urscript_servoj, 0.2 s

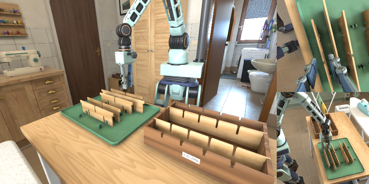R joints 14 24 -18 118 12 39 -118, 399 -200 128, 1 0 -100, 98 -19 1, 30. Torso joints 402. Base. Camera 1035 201 364, -83 -43 -36, -45 89 -4
servoj([0.2383, 0.4204, -0.3070, 2.0618, 0.2072, 0.6840, -2.0581])
rq_move(200)
set_torso([0.402])
set_base([0.000, 0.000, 0.0000])

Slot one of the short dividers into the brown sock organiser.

servoj([0.2434, 0.4296, -0.3050, 2.0670, 0.2078, 0.6690, -2.0624])
